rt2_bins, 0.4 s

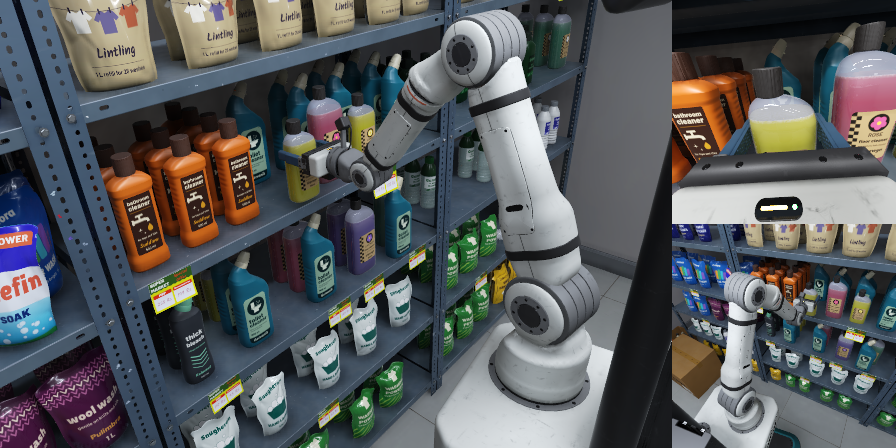R 685 -142 483, 99 -14 -1, -14 -99 0, 83. Base. Camera -80 721 921, 54 -69 -49, -81 -58 -6

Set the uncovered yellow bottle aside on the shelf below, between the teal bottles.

0 77 141 90 128 128 128 86 128 128 128
